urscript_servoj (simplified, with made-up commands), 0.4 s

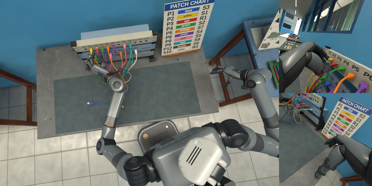R joints -52 50 53 138 97 -70 -3, 309 -419 224, -7 29 -95, 98 18 -2, 96, tips 17 -13 122, 29 106 123, 6 107 125, -18 107 121. L joints 26 33 -35 96 -43 -64 138, 708 208 293, 92 -16 -35, -30 -86 -42, 20, tips 17 -28 123, 25 -65 125, 6 -65 125, -13 -41 67. Torso joints 677. Base. Camera 231 142 1196, 20 -8 -98, -40 -92 0
right: servoj([-0.9116, 0.8741, 0.9228, 2.4130, 1.6910, -1.2227, -0.0605])
right: rq_move(0)
right: set_thumb([0.017, -0.013, 0.122])
right: set_index([0.029, 0.106, 0.123])
right: set_middle([0.006, 0.107, 0.125])
right: set_ring([-0.018, 0.107, 0.121])
left: servoj([0.4484, 0.5707, -0.6109, 1.6731, -0.7527, -1.1127, 2.4171])
left: rq_move(201)
left: set_thumb([0.017, -0.028, 0.123])
left: set_index([0.025, -0.065, 0.125])
left: set_middle([0.006, -0.065, 0.125])
left: set_ring([-0.013, -0.041, 0.067])
set_torso([0.677])
set_base([0.000, 0.000, 0.0000])

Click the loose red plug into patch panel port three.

right: set_index([0.029, 0.106, 0.124])
left: servoj([0.4942, 0.5494, -0.6164, 1.6019, -0.7534, -1.0850, 2.4196])
left: rq_move(202)
left: set_thumb([0.017, -0.028, 0.124])
set_base([0.000, 0.000, 0.0002])
